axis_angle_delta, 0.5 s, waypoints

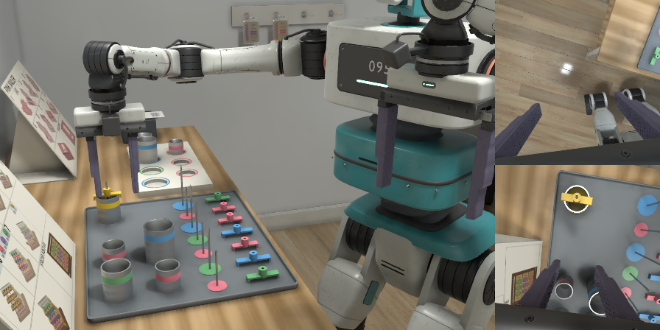R 536 -329 929, -1 0 -100, -91 41 0, 60. L 362 247 1056, 0 0 -100, 0 -100 0, 128. Base. Camera 991 607 1351, -61 -71 -35, -76 65 -1

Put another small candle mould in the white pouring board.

right position: 5.3 7.1 -4.0; rotation: -0.02 -0.88 0.48 0.5
left position: 0.0 0.0 0.0; rotation: -0.85 0.53 -0.04 0.1
base: 0.0 0.0 0.0
